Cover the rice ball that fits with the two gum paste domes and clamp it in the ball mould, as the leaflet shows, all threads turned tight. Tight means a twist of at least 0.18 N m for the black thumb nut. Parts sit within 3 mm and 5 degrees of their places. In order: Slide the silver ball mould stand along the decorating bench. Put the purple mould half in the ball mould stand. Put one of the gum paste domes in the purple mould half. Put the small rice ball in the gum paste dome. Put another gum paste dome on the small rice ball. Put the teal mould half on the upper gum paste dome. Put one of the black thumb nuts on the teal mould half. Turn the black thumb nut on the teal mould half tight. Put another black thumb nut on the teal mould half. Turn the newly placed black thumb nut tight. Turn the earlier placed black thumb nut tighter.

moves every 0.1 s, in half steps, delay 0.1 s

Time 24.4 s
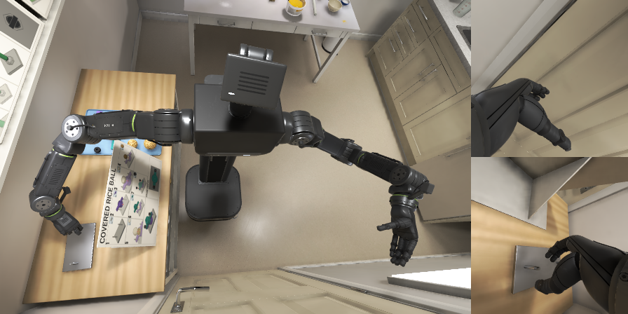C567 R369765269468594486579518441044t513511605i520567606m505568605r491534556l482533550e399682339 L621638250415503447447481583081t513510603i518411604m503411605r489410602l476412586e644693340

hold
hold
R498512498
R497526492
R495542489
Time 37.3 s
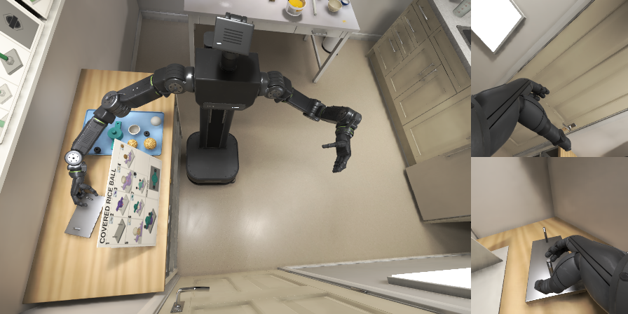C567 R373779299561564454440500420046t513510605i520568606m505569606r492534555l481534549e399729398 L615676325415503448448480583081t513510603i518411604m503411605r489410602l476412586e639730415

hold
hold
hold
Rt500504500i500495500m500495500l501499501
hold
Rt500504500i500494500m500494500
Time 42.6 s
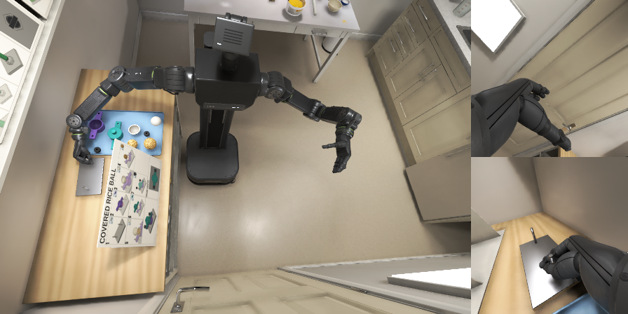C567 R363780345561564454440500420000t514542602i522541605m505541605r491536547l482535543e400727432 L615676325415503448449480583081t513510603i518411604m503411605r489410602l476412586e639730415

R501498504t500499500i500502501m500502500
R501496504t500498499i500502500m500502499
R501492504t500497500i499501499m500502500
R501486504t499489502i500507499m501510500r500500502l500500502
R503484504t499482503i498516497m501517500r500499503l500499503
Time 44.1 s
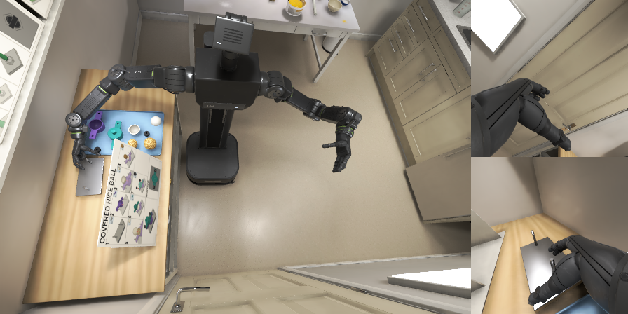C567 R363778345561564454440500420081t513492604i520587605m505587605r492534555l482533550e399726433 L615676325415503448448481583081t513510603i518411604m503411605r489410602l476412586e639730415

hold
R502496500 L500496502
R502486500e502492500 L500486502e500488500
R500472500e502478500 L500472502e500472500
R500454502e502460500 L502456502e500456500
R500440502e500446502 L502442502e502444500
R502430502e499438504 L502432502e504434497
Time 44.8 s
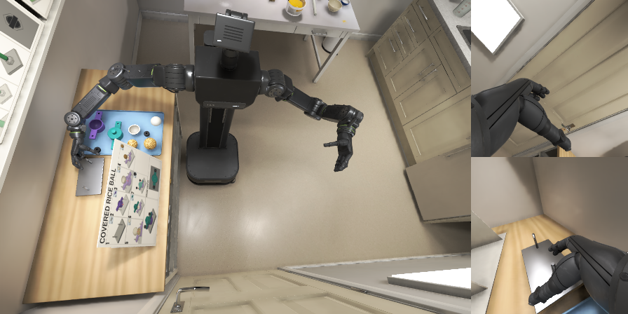C567 R363773345561564454440500420081t513492604i520587605m505587605r492534555l482533550e400721433 L615671325415503448449481583081t513510603i518411604m503411605r489410602l476412586e639724415

R502430502e499436504 L500430502e504434497
R500436502e498438500 L500436502e502438500
R500442502e500442498 L500442502e500442500
R500442502e500442498 L502442502e500442500
R500440502e500442500 L502440502e500442500
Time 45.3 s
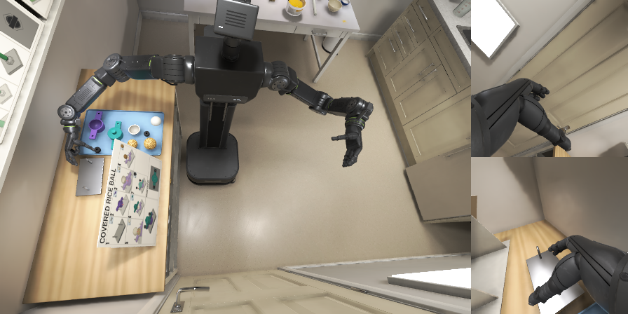C567 R363761345561564454440500420081t513492604i520587605m505587605r492534555l482533550e399710434 L615659325415503448449481583081t513510603i518411604m503411605r489410602l476412586e639713414

R500442502e500442500 L502442502e500442500
R500440502e500444500 L500442502e500442500
R502442500e500444498 L500444502e500444500
R502442500e500444498 L500444502e500444500
R502450500e499448496 L500450502e496450503
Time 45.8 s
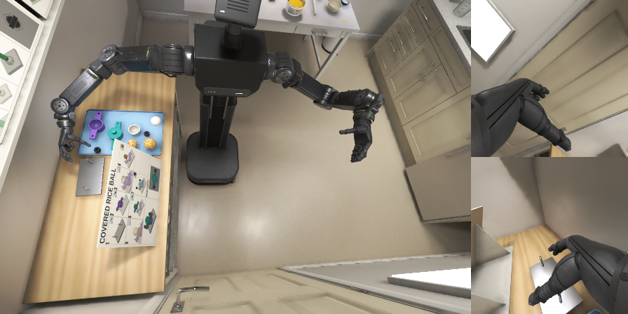C567 R363748345561564454440500420081t513492604i520587605m505587605r492534555l482533550e399696434 L615646325415503448448481583081t513510603i518411604m503411605r489410602l476412586e639699414

R500462502e501456494 L502462502e494460503
R500478502
hold
hold
hold
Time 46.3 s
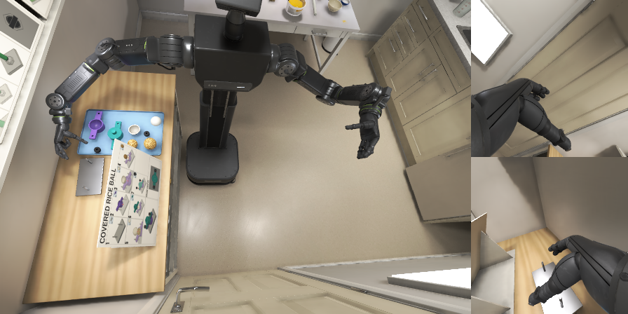C567 R363742345561564454440500420081t513492604i520587605m505587605r492534555l482533550e400691433 L615640325415503448448481583081t513510603i518411604m503411605r489410602l476412586e639694415

R500502514501492510500
R500508528501486522500 L501498504
R497514541500478532500
R498516545501476536500 L501498504
R498518547501474538500
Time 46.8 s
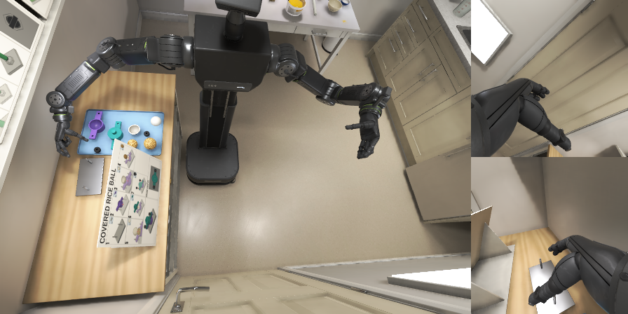C567 R363744350556571459447493416081t513492604i520587605m505587605r492534555l482533550e400691434 L615640325415503448448481583081t513510603i518411604m503411605r489410602l476412586e639694415

R498518547501474540500
R498518547501474540500
R498516547501474540500
R498518547501474540500
R498518547501474538500e511500525
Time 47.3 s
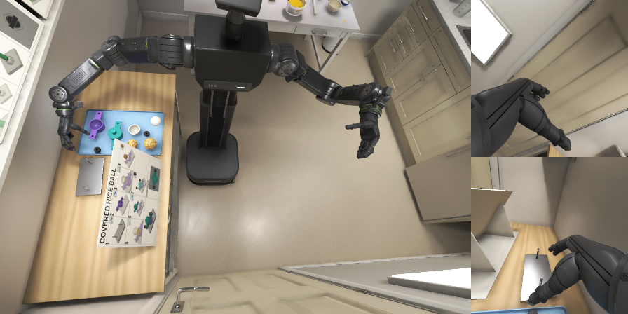C567 R361749360539587469469480407081t513492604i520587605m505587605r492534555l482533550e404693440 L615640325415503448448481583081t513510603i518411604m503411605r489410602l476412586e639694415

R498520547501474538500
R498518547501474538500
R498518547501474540500
R500520548501474540500
R500520548501474540500
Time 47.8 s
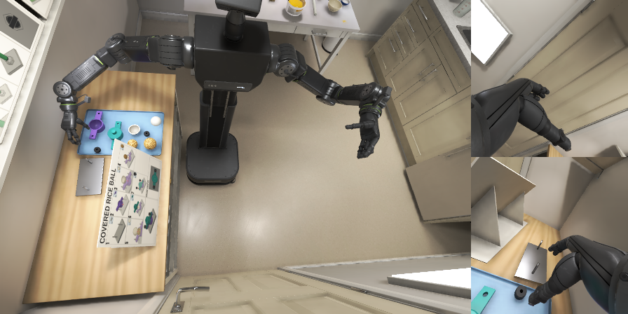C567 R360753370518595474493475403081t513492604i520587605m505587605r492534555l482533550e407694445 L615640325415503448448481583081t513510603i518411604m503411605r489410602l476412586e639694415

R500520548501474538500
R498520549501474538500
R498520547501474540500
R500522546501474540500e522504525
R500522546501474540500e524504525
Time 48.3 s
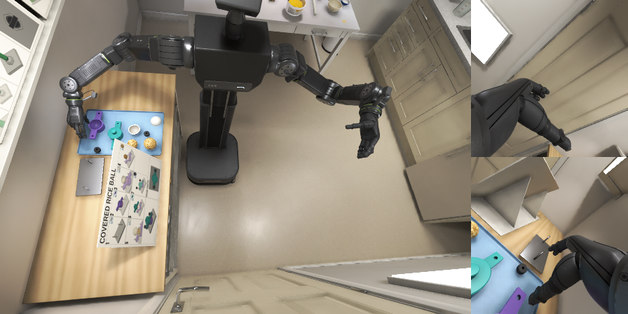C567 R359758379496597476517477404081t513492604i520587605m505587605r492534555l482533550e411696450 L615640325415503448448481583081t513510603i518411604m503411605r489410602l476412586e639694415

R500522548503474538500
R498522549503474538500
R498522549501474540500
R498524549501474540500
R498524549501474540500
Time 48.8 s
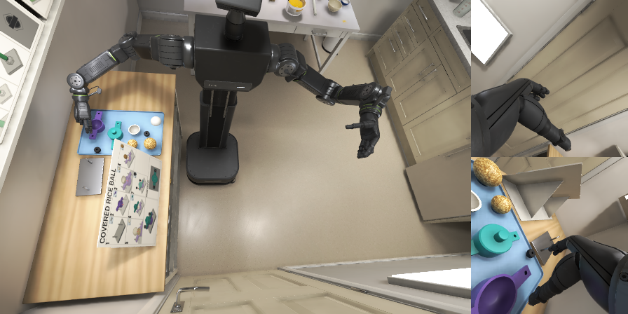C567 R358762388476593474538484409081t513492604i520587605m505587605r492534555l482533550e415698454 L615640325415503448448481583081t513510603i518411604m503411605r489410602l476412586e639694415

R498530549501476538500
R498542547501476536500
R500554542503478534500
R500558530501484524500
R500554518502492514500
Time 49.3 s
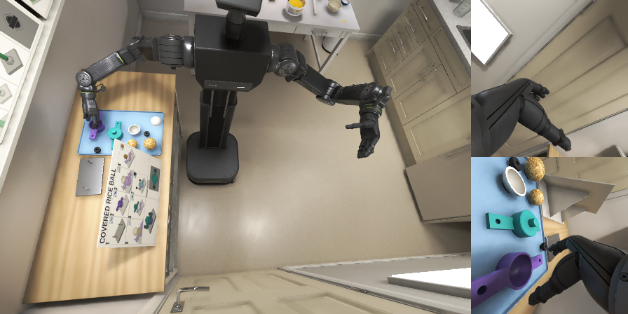C567 R357771398456584468556498417081t513492604i520587605m505587605r492534555l482533550e423704456 L615640325415503448448481583081t513510603i518411604m503411605r489410602l476412586e639694415

R499538506501496506500
R500520502
hold
hold
hold
R500514500
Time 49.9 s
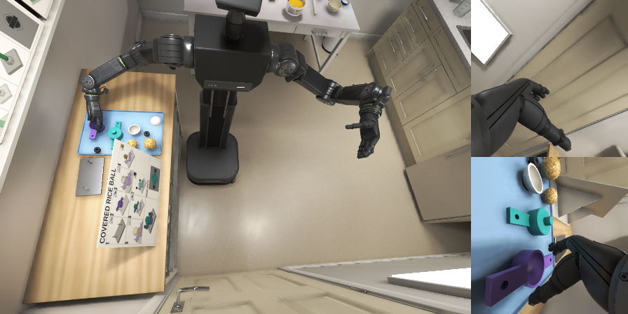C567 R357775399455583467558500419081t513492604i520587605m505587605r492534555l482533550e423706453 L615640325415503448448481583081t513510603i518411604m503411605r489410602l476412586e639694415

R498530500
R498542498
R500542500
R500528500
R500514500
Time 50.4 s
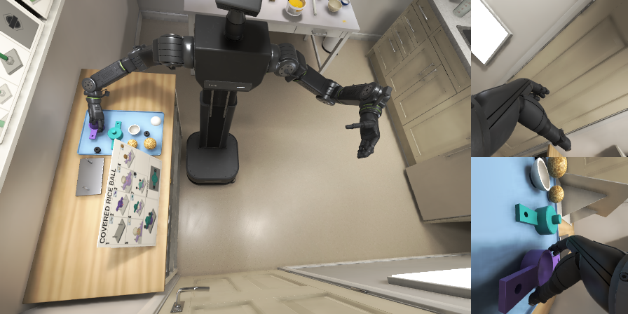C567 R357782399455583467558499419081t513492604i520587605m505587605r492534555l482533550e423709449 L615640325415503448448481583081t513510603i518411604m503411605r489410602l476412586e639694415

R500504500500502502500
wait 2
R500500500500500500500
hold
Rt501500500
R500502500
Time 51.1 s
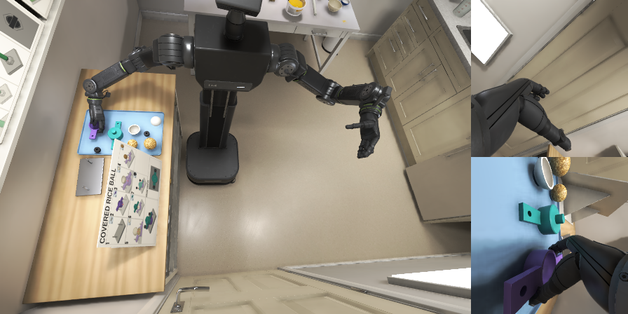C567 R357783399454583468557500418081t512491604i520587605m505587605r492534555l482533550e423710449 L615640325415503448448481583081t513510603i518411604m503411605r489410602l476412586e639694415

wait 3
R498500500t501508501i500496500m500495500
hold
Rt501508501i500496500m500495500
Rt500506500i500496500m500495500
Rt500505500i500495500m500495500
Rt500506500i500495500m500499500
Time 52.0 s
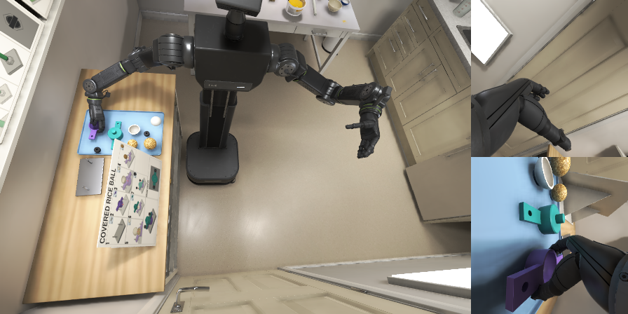C567 R356783399454583468557500418068t512500604i520580605m505581605r492534555l482533550e423710448 L615640325415503448448481583081t513510603i518411604m503411605r489410602l476412586e639694415

Rt501506500i500496500m500501500
R500500500t501507500i500498500m500496500
Rt501520500i499491501m500489500r500500498l501500499
Rt502532496i499484500m500483498l501500498
R500490500t502535494i499482500m500482498r500500497
R500472500t502535494i499481500m500482498l501500498e499484522
R500444498r500500498l500500498e501470540
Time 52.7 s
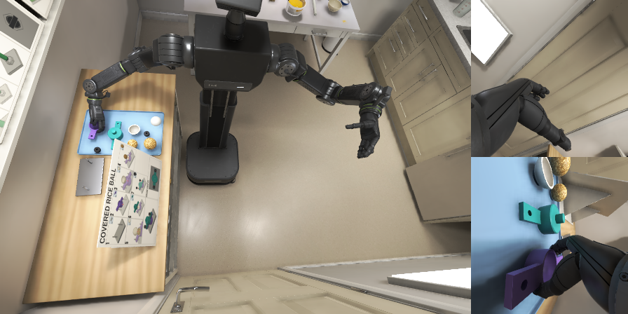C567 R356783398454583468557500418061t512504604i520578605m505579605r492534553l482533548e423710448 L615640325415503448448481583081t513510603i518411604m503411605r489410602l476412586e639694415

R501416494r500500498
R503398477500498500500r500500498l500500498
R506394453
R508410422498494500500t503535493i498481499r500500498l500501498e485478508
R510438396498494500500e475494481
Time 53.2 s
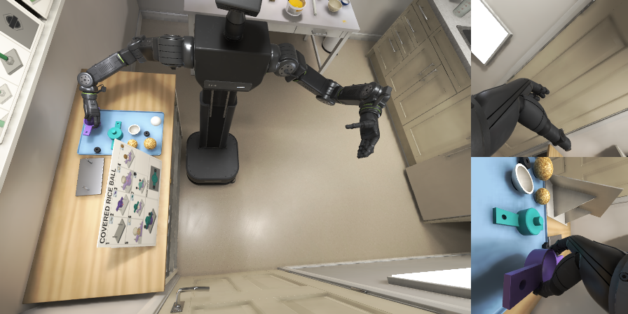C567 R357767395454583468558501418061t512504605i520577606m506578605r492534550l482533545e422702457 L615640326415503448448481583081t513510603i518411604m503411605r489410602l476412586e639694415

R510464378498492500500
R511480369500492500500t502535493r500501498l500501499
R510488367500492500500
R512492367500492500500
R512492367498492500500
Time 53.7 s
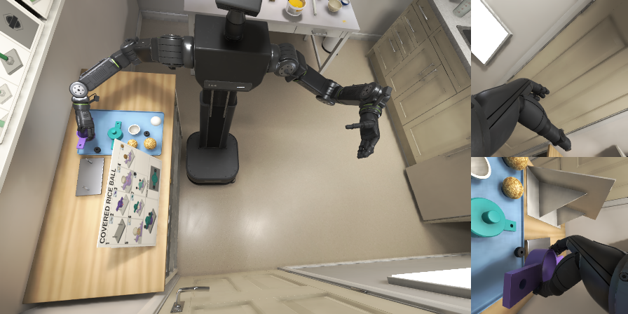C567 R359759369456583466562501422061t513505605i520577606m505578605r492535548l482535543e414702447 L615640325415503448448481583081t513510603i518411604m503411605r489410602l476412586e639694415

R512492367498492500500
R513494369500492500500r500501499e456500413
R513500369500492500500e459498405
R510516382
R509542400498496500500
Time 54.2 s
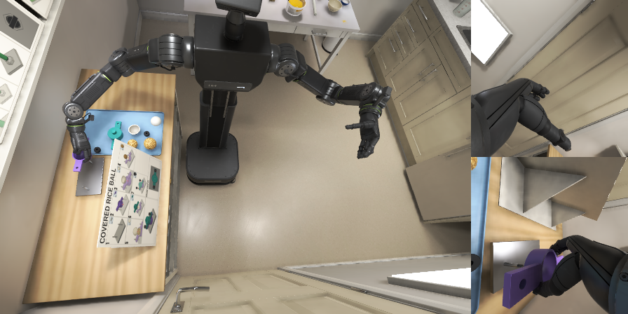C567 R362758344458583464566501425061t513505605i520577605m505578605r492535547l482535543e407703433 L615640325415503448448481583081t513510603i518411604m503411605r489410602l476412586e639694415

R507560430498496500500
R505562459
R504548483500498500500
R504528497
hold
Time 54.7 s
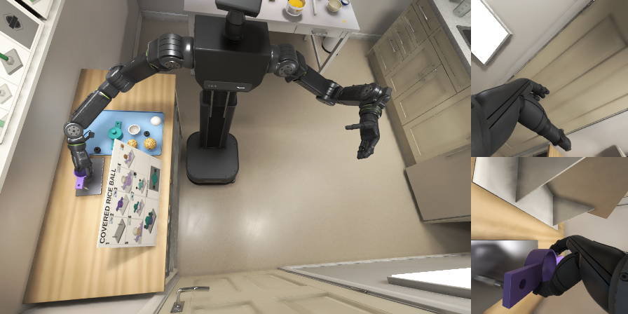C567 R363769329459583462568500427061t512505605i519578605m506577605r492536547l482535543e408708416 L615640325415503448448480583081t513510603i518411604m503411605r489410602l476412586e639694415

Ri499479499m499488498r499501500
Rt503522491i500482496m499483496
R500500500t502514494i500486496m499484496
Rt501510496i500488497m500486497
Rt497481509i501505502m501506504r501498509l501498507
